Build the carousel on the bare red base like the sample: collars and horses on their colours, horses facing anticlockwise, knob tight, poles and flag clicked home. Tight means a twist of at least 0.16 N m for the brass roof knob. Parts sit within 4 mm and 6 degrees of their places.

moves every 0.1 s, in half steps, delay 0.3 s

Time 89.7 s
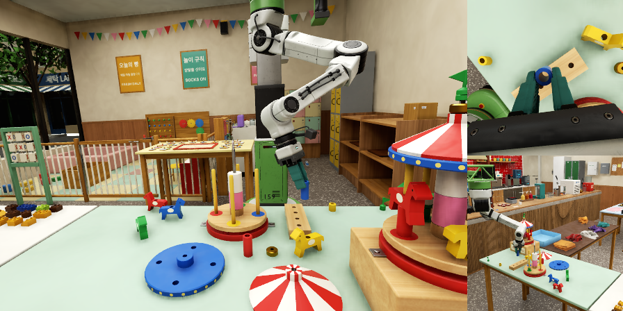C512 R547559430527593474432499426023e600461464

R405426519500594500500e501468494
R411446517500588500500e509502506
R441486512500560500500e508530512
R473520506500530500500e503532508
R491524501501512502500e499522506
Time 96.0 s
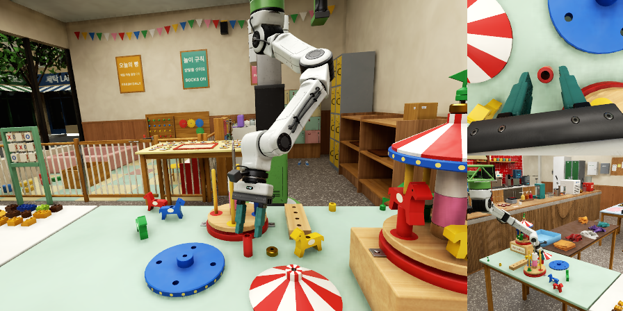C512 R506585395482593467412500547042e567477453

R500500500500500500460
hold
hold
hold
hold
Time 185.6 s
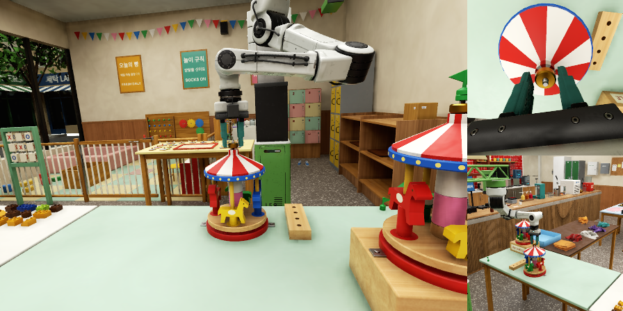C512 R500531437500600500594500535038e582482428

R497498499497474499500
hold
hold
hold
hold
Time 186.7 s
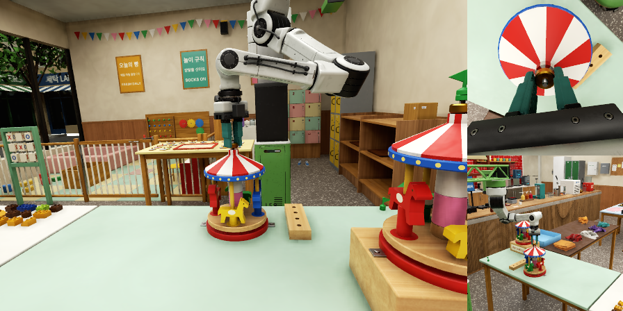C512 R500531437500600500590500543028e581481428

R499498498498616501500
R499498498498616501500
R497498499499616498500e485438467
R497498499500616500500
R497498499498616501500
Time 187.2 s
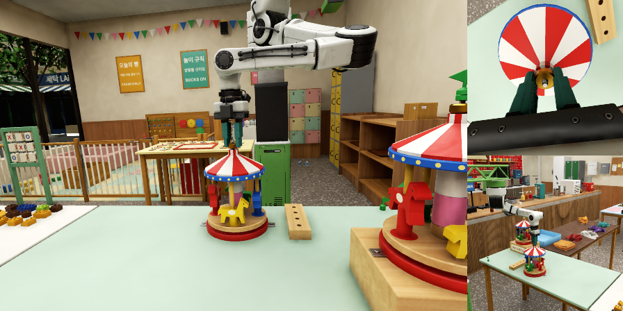C512 R500531437500600500582500442027e580465419

R499498498498616501500e480442477
R497498499500616500500
R497498499498616501500
R497498499498616501500e476446482
R498498501500618500500
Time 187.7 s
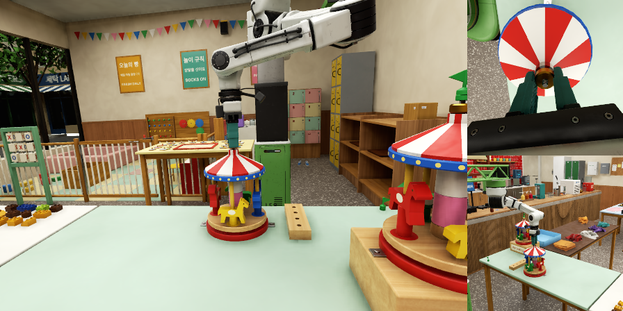C512 R500532437500600500490500400027e575450412

R498500501500616500500
R498500501498616501500e475454488
R498498501500616500500
R498498501500616500500
R498498501500616500500e471458493
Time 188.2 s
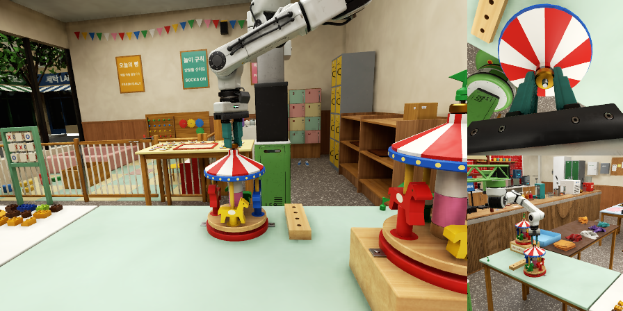C512 R500532437500600500409500460027e569437409

R498498501500616500500
R500498500500616500500e466460496
R500498500500616500500
R500498500500616500500
R500498500500608500511e468464499
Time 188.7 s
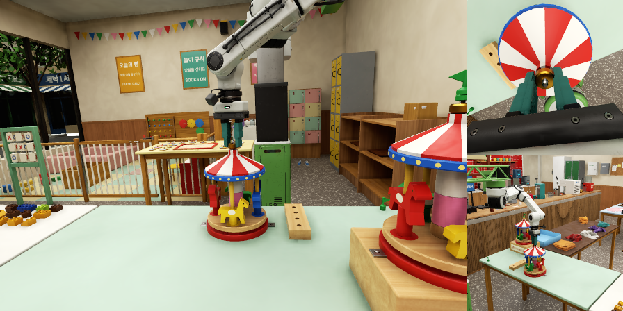C512 R500532437500600500420500560027e561427407

R500498500500570500500
R500498500500528500500
hold
hold
R500500500
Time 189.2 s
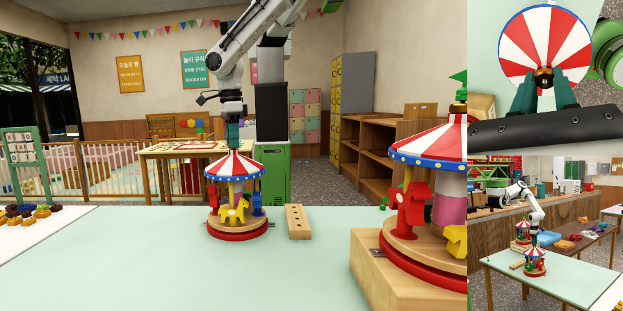C512 R500532437500600500481500598032e555420407

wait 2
R500500500500452500500
R500500500500406500500
R501500502500386500500
R498500501500384500500e530534502
R498500501500384500500
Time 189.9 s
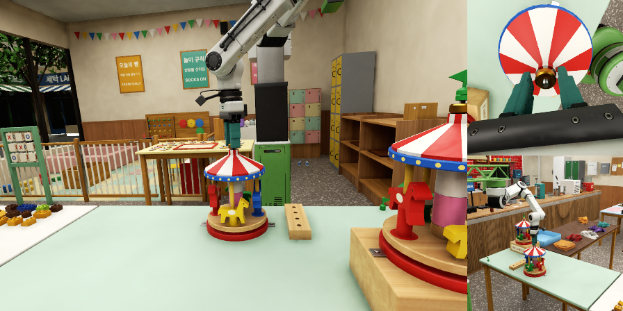C512 R500532437500600500450500587038e558423407

R500500500500384500500
R500498500500384500500e528540506
R500498500500384500500
R500500500500384500500
R501500502500384500500e521540510
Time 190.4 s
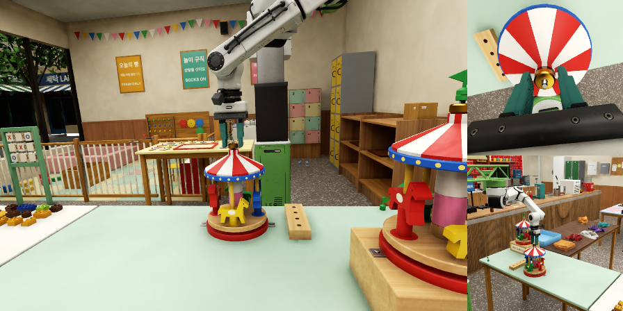C512 R499532437500600500400500499038e566433408

R501500502499384498500
R500500500499384498500
R500500500500384500500
R500500500500384500500
R498500501498384501500e521550517
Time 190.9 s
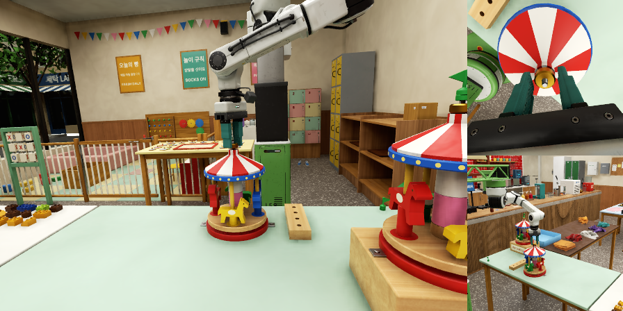C512 R500532437500600500452500412038e573445411

R500500500500384500500
R500498500500386500500
R500498500500384500500e515554523
R499500503500384500500
R500500500500384500500
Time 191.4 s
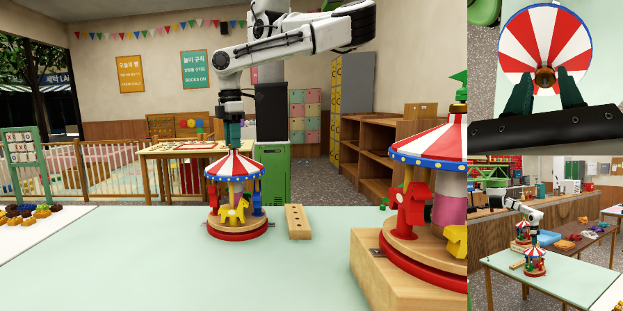C512 R500532437500600500552500415038e578459416

R500500500500384500500e508558531
R500500500500384500500
R498500501500384500500
R500500500500384500462e500562540
R500500500500386500500
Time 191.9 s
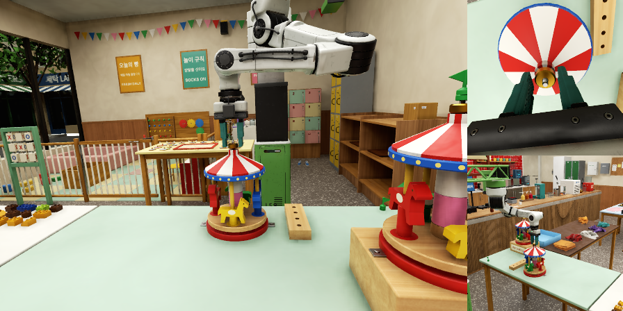C512 R500532437500600500600500504038e581475424

R500500500500392500500
R498500501498430501500e495536525
hold
hold
hold
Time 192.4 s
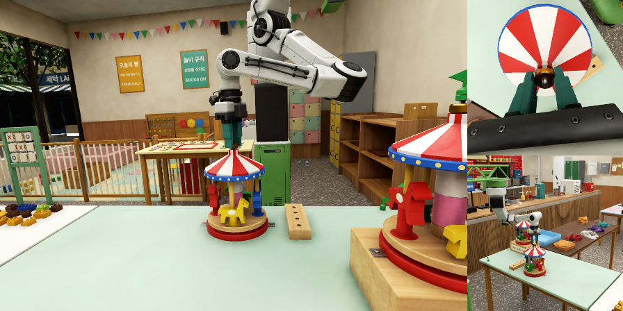C512 R500532437500600500557500582027e581490434

R498500501500502500500
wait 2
R498500501500548500500
R498500501500596500500
R498500501500616500500e503432453
R498500501500616500500
R498500501498616501500
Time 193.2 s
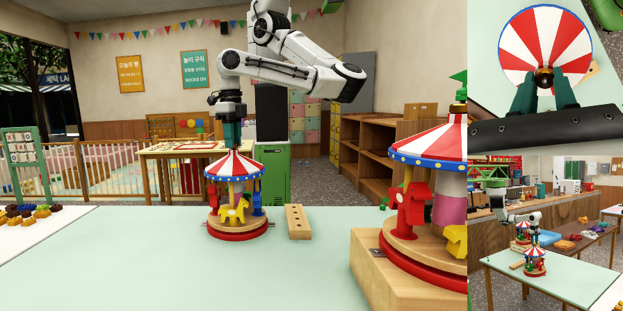C512 R500532437500600500572500569027e581485430

R498500501498616501500e492434462
R498500501500618500500
R498500501500616500500
R498500501498616501500
R500500500500616500500e484440472
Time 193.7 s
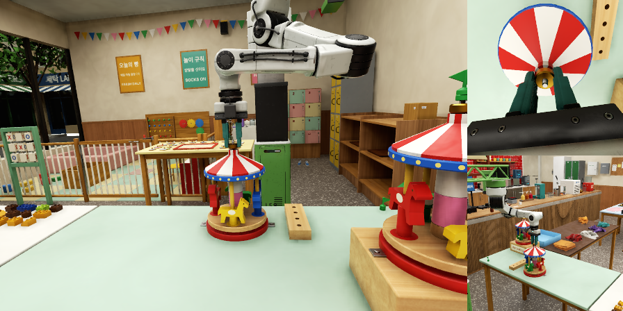C512 R500532437500600500596500471027e580467420

R500500500500616500500
R498500501500616500500
R498500501500616500500e477446479
R498500501500616500500
R500500500500616500500
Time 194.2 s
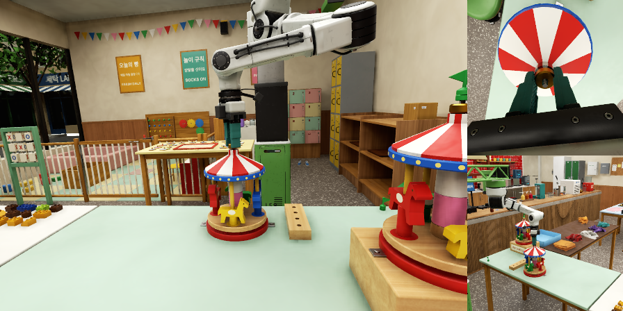C512 R500532437500600500522500402027e576453413

R500500500500616500500e471452485
R500500500498616501500
R498500501498616501500
R498500501500616500500e468456487
R498500501500616500500
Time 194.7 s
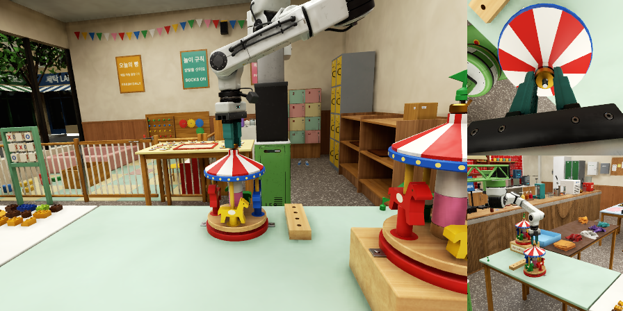C512 R500532437500600500426500433027e570439409

R500500500500616500500
R500500500500616500500e470458494
R500500500500616500500
R500500500500616500500
R500500500498616501500e467462497
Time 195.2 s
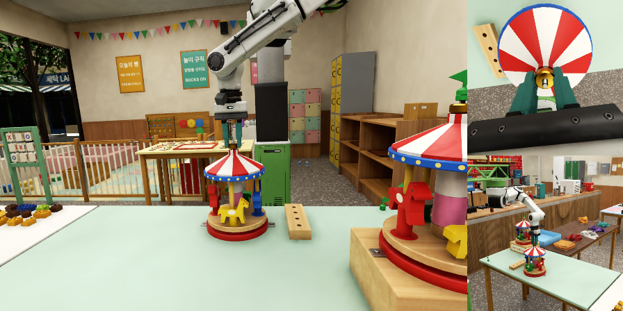C512 R500532437500600500405500532027e562428407

R500500500498610501511
R500500500500570500500
R500500500500526500500
hold
R498498501
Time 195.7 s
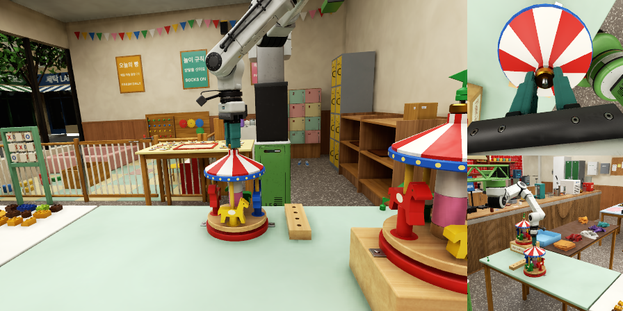C512 R500532437500600500476500597027e555420407

hold
hold
hold
R500500500500454500500
R500500500500406500500
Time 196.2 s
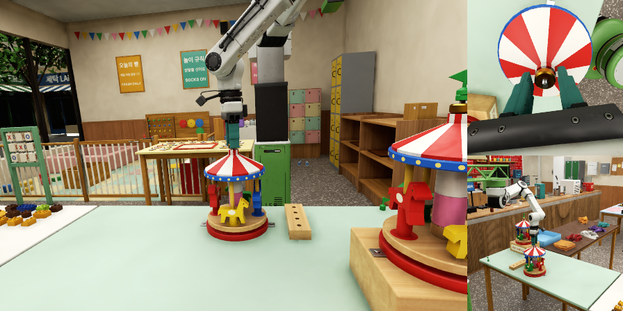C512 R499532437500600500480500598038e555420407

R502500499500386500500e530532502
R500500500500384500500
R500500500500384500500
R500500500500384500500
R500498500500384500500e528540506
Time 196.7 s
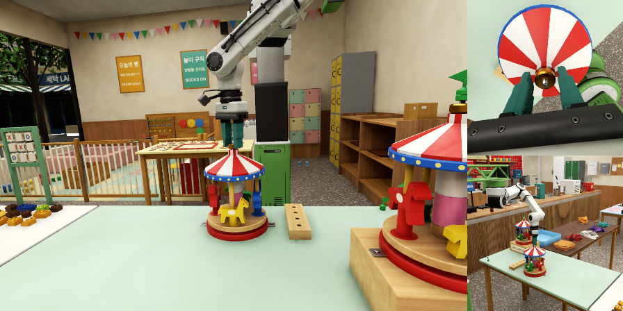C512 R500532437500600500419500559038e561426407

R500500500500384500500
R500500500500384500500e524538508
R501500502500384500500
R501498502500384500500
R500500500500384500500
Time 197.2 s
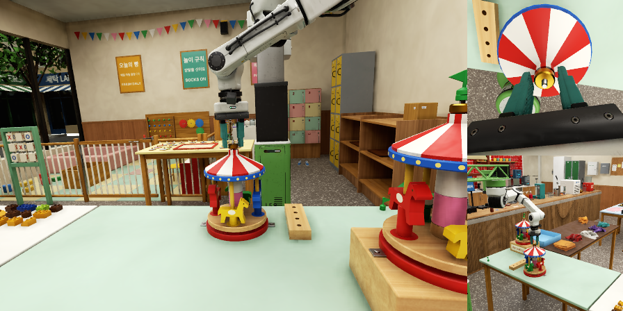C512 R499532437499600500409500458038e569437409

R500500500500384500500e521548515
R498500501500384500500
R498500501500386500500
R500500500500384500500e518550520
R500500500500384500500
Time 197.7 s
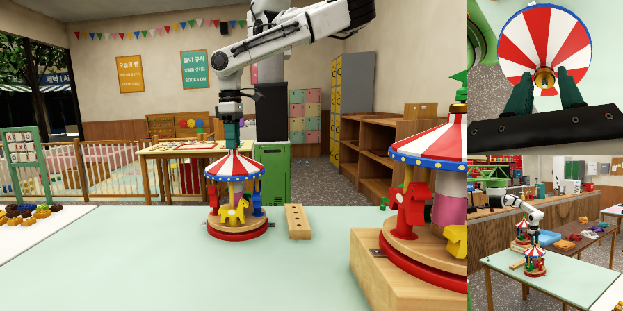C512 R499532437499600500492500400038e575450412

R500500500500384500500
R501500502500384500500e512556526
R500498500500384500500
R498498501500384500500
R500500500500384500500e506560534
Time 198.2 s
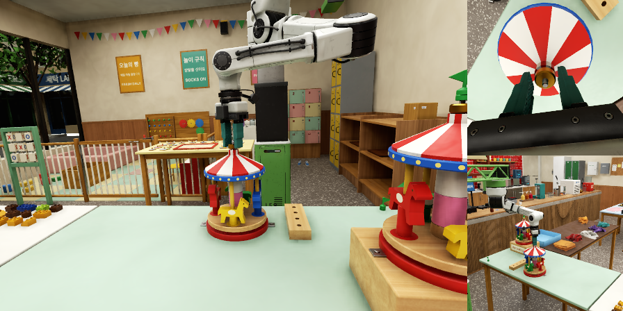C512 R500532437500600500583500444038e580465419

R500500500500386500500
R500500500500386500462
R499500503500384500500e496564541
R500500500500392500500
R500500500498430501500
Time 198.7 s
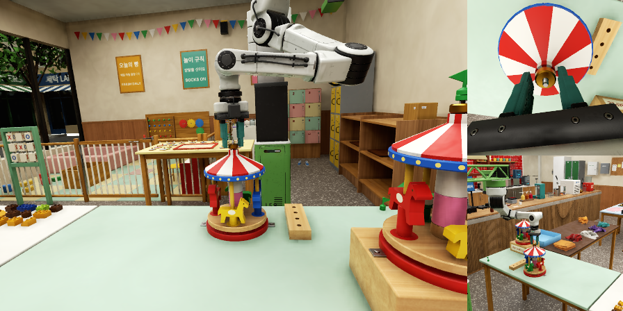C512 R500532437500600500590500544038e581481428

hold
hold
hold
R498500501500500500500
hold
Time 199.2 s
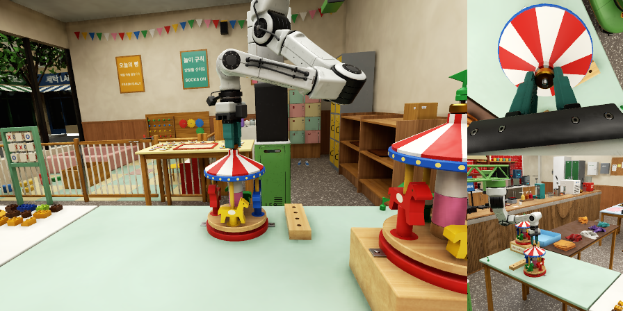C512 R500532437500600500555500583027e581490434

hold
R500500500500548500500
R500500500500596500500e506442458
R500500500500616500500
R500500500500616500500
R498500501499616498500e496434457
R497500499499616498500
R497500499500616500500
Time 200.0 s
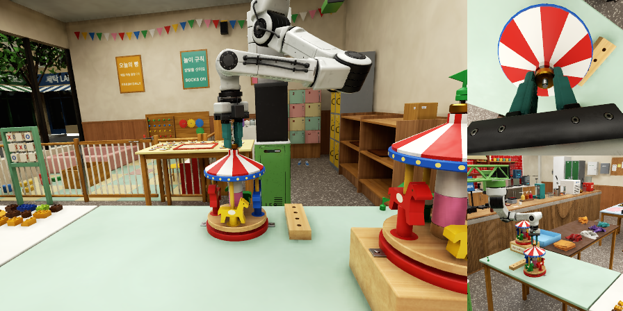C512 R500532437499600500594501533027e582478426

R500500500500616500500e488436467
R500500500497616499500
R500500500499616498500
R497500499500616500500
R497500499500616500500e477444476
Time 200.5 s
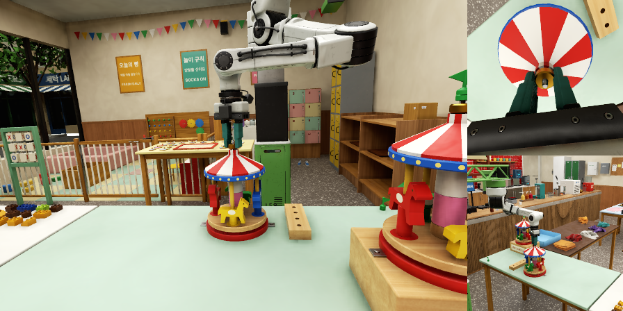C512 R500532437500600500575500434027e579461417

R497500499498616501500
R498500501498616501500
R498500501500616500500e474448481
R498500501500616500500
R498500501498616501500
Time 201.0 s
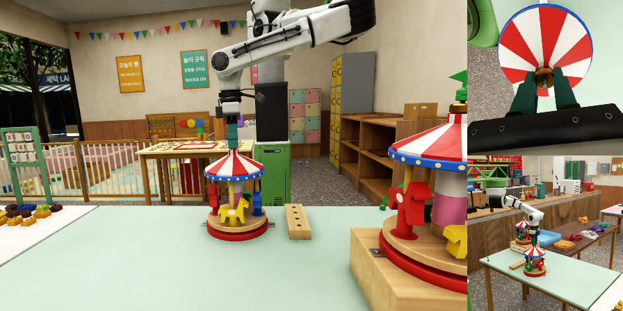C512 R500532437500600500479500402027e574447411

R498500501498616501500e472452487
R498500501500616500500
R498500501500616500500
R498500501498616501500
R500500500498616501500e468458495
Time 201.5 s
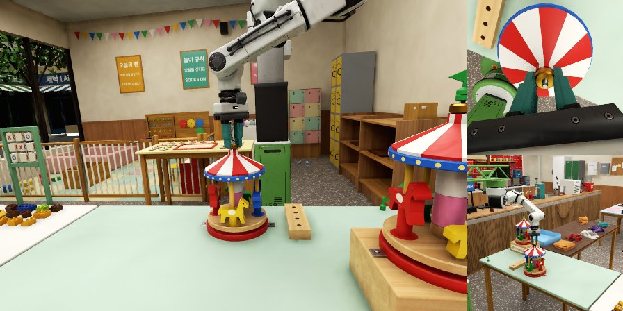C512 R500532437500600500405500470027e566434408

R500500500500616500500
R500500500500616500500
R500500500500616500500
R500500500500610500511e466464499
R500500500500570500500
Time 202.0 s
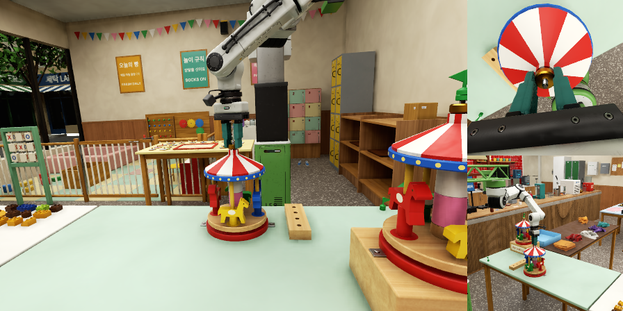C512 R500532437500600500427500568027e558424407

R500500500500526500500
hold
hold
R500498500
hold
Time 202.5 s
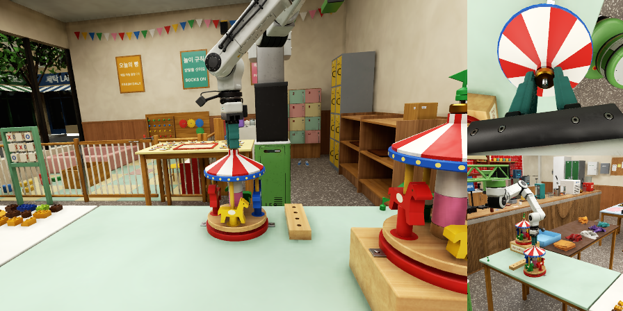C512 R500532437500600500481500598037e554419407

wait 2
R500500500500454500500
R500500500500406500500
R500500500500386500500
R498500501500384500500e530536502
R498500501498384501500
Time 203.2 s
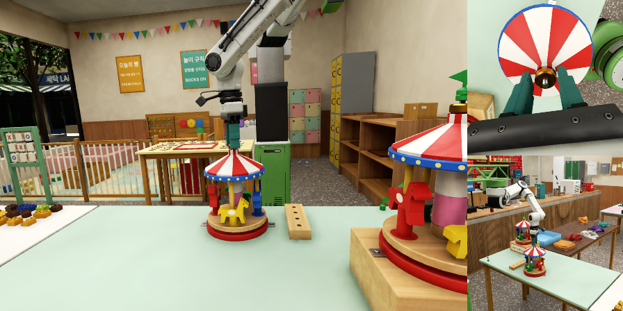C512 R500532437500600500459500591038e557422407

R500500500498384501500
R500500500500384500500e528538506
R500500500500384500500
R498498501500384500500
R501500502500384500500
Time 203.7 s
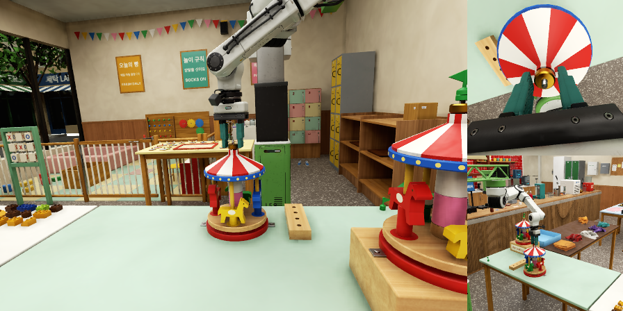C512 R500532437499600500400499510038e565433408

R500500500500384500500e527546511
R500500500500386500500
R501500502500386500500e521546515
R501500502500384500500
R498500501500384500500e521550517
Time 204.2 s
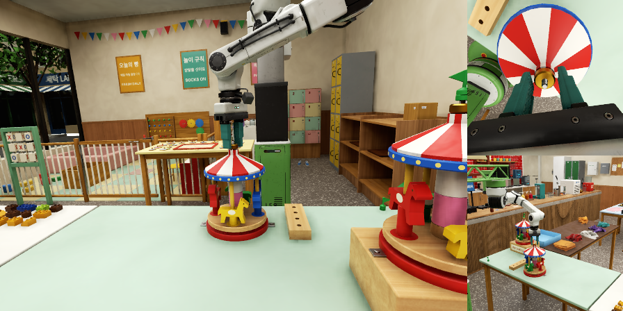C512 R500532437500600500443500418038e572445411

R500500500500384500500
R500498500500384500500
R500498500500384500500e515554523
R498500501500384500500
R500500500500384500500
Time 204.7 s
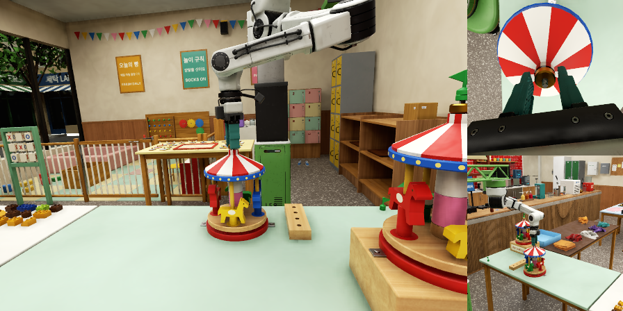C512 R500532437500600500543500410038e578459416

R500500500500384500500e511558531
R500500500500384500500
R498500501500384500500
R500500500500384500462e502562539
R500500500500384500500
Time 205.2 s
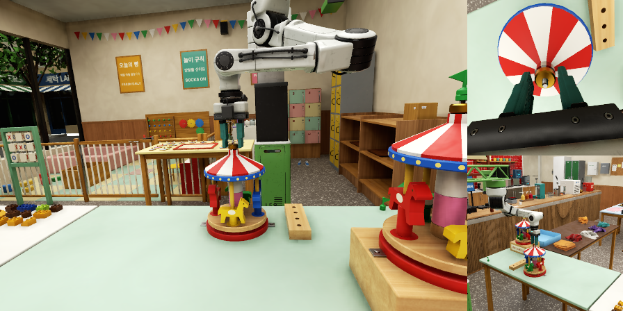C512 R500532437500600500600500493038e581474424

R500500500500392500500
R499500503499432498500
R501500502499474498500e496508505
hold
hold
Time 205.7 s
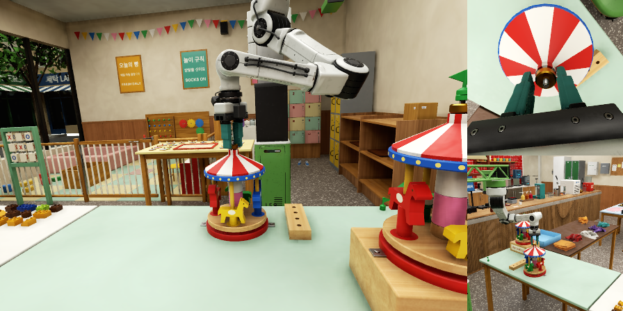C512 R500532437500600500559500580028e581490434

hold
hold
R498500501498544501500
R498500501500588500500
R500500500500608500500e504436455
R499500498500608500500
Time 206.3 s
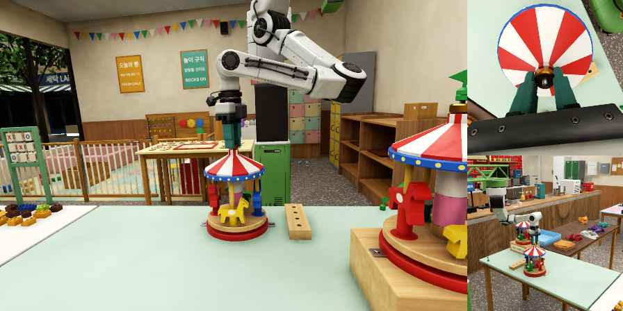C512 R500532437500600500558500582027e581487433

R499500498500606500500
R499500498498606501500e495440467
R499500498498608501500
R499500498500608500500
R497500499500608500500e488444470
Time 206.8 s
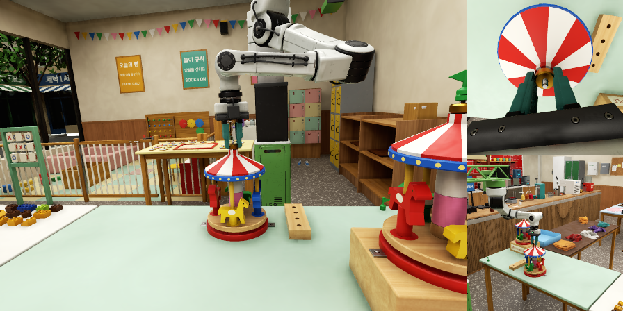C512 R500532437500600500600500499027e581472422

R497500499498608501500
R497500499498606501500
R497500499500606500500e482446476
R497500499500608500500
R497500499498608501500
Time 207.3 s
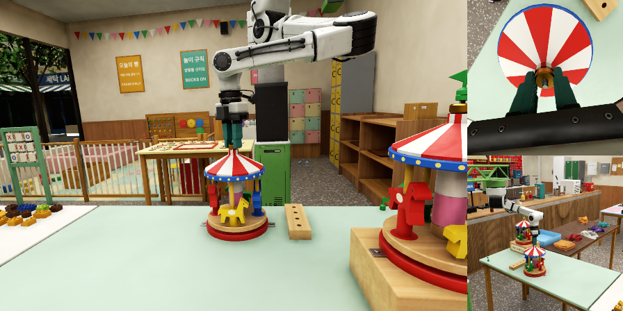C512 R500532437500600500555500416027e578457415

R497500499498608501500
R497500499500608500500e475452483
R498500501500608500500
R498500501498608501500
R498500501500608500500e472454487
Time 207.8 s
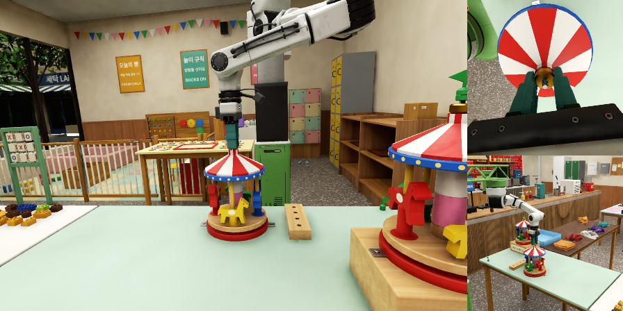C512 R500532437500600500461500408027e572444410

R498500501500604500500
R498500501500584500500
R498500501500564500500
R498500501500552500500
R498500501500550500500e485478495
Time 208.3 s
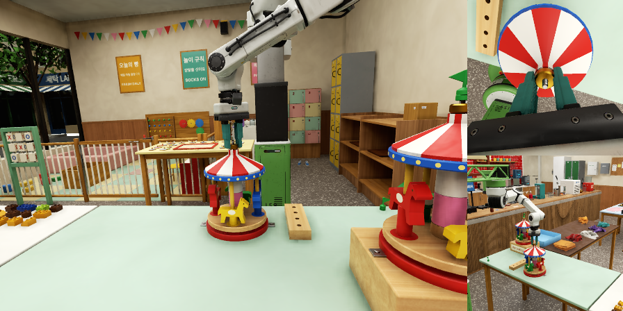C512 R500532437500600500402500478027e566434408

R498500501500550500500
R498500501500552500500
R500500500500552500500
R500500500500550500500
R500500500500538500500
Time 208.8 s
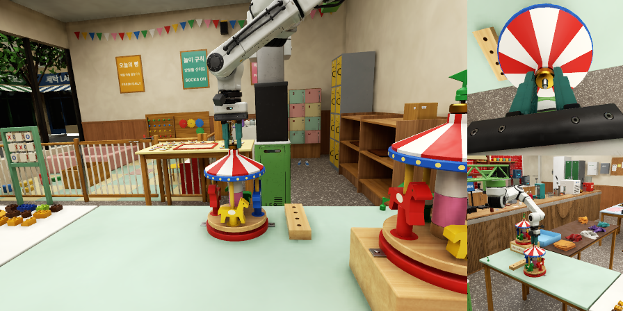C512 R500532437500600500403500526027e562429407

R500500500500488500500
hold
hold
hold
hold
